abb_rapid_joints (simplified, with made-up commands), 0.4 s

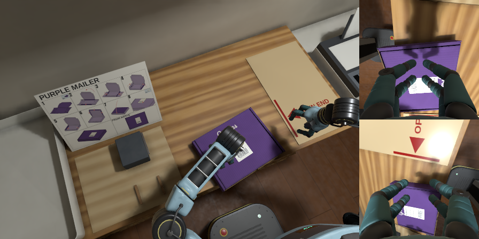R joints 113 62 -90 115 -82 93 44, 459 -228 162, 25 5 -97, -95 -17 -26, 40, tips 18 -28 131, 19 28 131, -19 28 131, -19 -28 131. L joints 107 35 -92 99 -76 95 68, 460 108 119, 1 0 -100, 100 7 1, 12, tips 19 14 131, 19 -13 131, -19 -14 131, -19 13 131. Torso joints 547. Base. Camera 316 328 1030, 35 -14 -93, -37 -93 0
T_ROB_R: MoveAbsJ [113.1,62.1,-90.1,115.1,-81.6,92.6,43.7], v10, fine, tool0;
T_ROB_R: g_MoveTo 40.0;
T_ROB_R: Set_thumb [18.3,-28.4,131.0];
T_ROB_R: Set_index [18.6,27.9,130.8];
T_ROB_R: Set_middle [-18.6,28.0,131.0];
T_ROB_R: Set_ring [-18.6,-27.9,131.4];
T_ROB_L: MoveAbsJ [107.1,35.2,-92.1,99.3,-75.5,94.8,68.4], v10, fine, tool0;
T_ROB_L: g_MoveTo 11.6;
T_ROB_L: Set_thumb [18.6,14.5,130.9];
T_ROB_L: Set_index [18.6,-13.3,131.0];
T_ROB_L: Set_middle [-18.6,-13.5,131.0];
T_ROB_L: Set_ring [-18.6,13.2,130.8];
Set_torso [547.1];
Set_base [0.0,0.0,0.0];

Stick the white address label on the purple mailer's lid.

T_ROB_R: MoveAbsJ [113.2,62.0,-90.1,115.1,-81.6,92.6,43.7], v10, fine, tool0;
T_ROB_R: g_MoveTo 40.1;
T_ROB_R: Set_index [18.6,28.0,130.8];
T_ROB_R: Set_middle [-18.6,28.1,130.9];
T_ROB_R: Set_ring [-18.6,-28.0,131.4];
T_ROB_L: MoveAbsJ [111.9,51.5,-88.7,109.1,-70.9,102.6,63.8], v300, fine, tool0;
T_ROB_L: g_MoveTo 34.8;
T_ROB_L: Set_thumb [18.6,25.9,130.9];
T_ROB_L: Set_index [18.6,-25.7,131.1];
T_ROB_L: Set_middle [-18.6,-25.8,131.1];
T_ROB_L: Set_ring [-18.6,25.9,131.0];
Set_base [-0.1,0.0,0.0];
